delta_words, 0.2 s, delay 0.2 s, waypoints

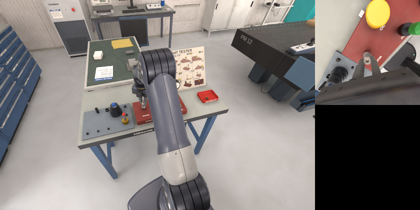R -88 636 619, 0 100 0, 93 0 -37, 21. Camera 1552, 0 73 68, 100 0 0

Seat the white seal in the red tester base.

R left 1 down 9 tipaway 0 close 21
